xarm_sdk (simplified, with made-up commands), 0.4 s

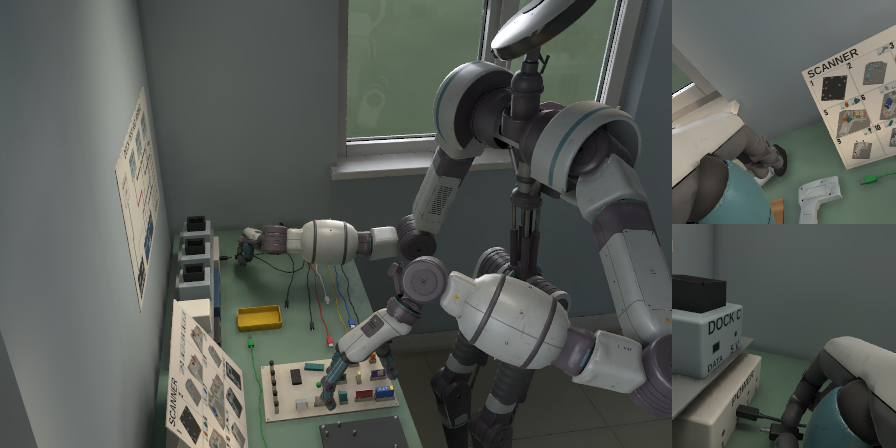R 524 -701 770, 35 -36 -87, -34 -91 24, 0, tips 25 44 133, 27 71 135, 9 56 79. L 604 273 1052, 0 0 -100, -100 0 0, 119, tips 21 14 152, 30 -130 154, 6 -130 154. Base. Camera 1069 1059 1911, -40 -78 -49, -89 46 1
right.set_servo_cartesian([523.9, -701.0, 770.1, 164.7, -26.0, -13.5])
right.set_gripper_position(0)
right.move_thumb(24.6, 44.3, 132.7)
right.move_index(26.9, 71.4, 135.3)
right.move_middle(8.9, 56.2, 78.9)
left.set_servo_cartesian([604.4, 273.2, 1052.3, -180.0, 0.1, -90.0])
left.set_gripper_position(850)
left.move_thumb(21.4, 13.5, 151.9)
left.move_index(29.9, -129.6, 153.6)
left.move_middle(5.8, -130.1, 154.5)
base.move(0.0, 0.0, 0.0)

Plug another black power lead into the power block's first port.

right.set_servo_cartesian([544.6, -714.3, 740.2, 162.4, -25.8, -19.7])
right.move_thumb(26.7, 61.3, 123.7)
right.move_index(30.9, 54.5, 125.2)
left.set_servo_cartesian([604.2, 273.4, 1051.7, -180.0, 0.0, -90.0])
left.move_thumb(21.3, 13.5, 151.9)
base.move(0.1, 0.1, 0.0)
